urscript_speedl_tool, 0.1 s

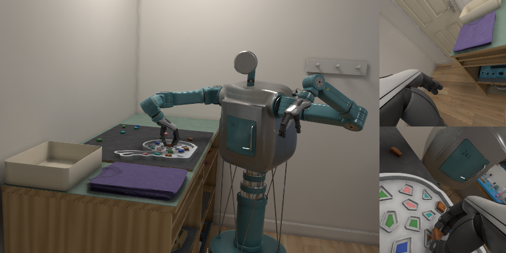R -78 499 1918, 0 100 0, 99 0 14, 19, tips 15 31 124, 24 64 125, 7 64 125. L 420 326 1534, 0 100 0, 74 0 67, 96, tips 15 12 123, 21 -106 124, 4 -106 125. Base. Camera 1406, 1 21 98, 100 -5 0

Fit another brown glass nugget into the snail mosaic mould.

speedl(in_tool([0.008, 0.003, 0.047, 0.00, 0.00, 0.00]), a=5) # right
rq_move(244) # right
set_thumb([0.000, 0.000, 0.000]) # right
set_index([0.000, 0.000, 0.000]) # right
set_middle([0.000, 0.000, 0.000]) # right
speedl(in_tool([0.000, 0.000, 0.000, 0.00, 0.00, 0.00]), a=5) # left
rq_move(0) # left
set_thumb([0.000, 0.000, 0.000]) # left
set_index([0.000, 0.000, 0.000]) # left
set_middle([0.000, 0.000, 0.000]) # left
set_base([0.000, 0.000, 0.00])
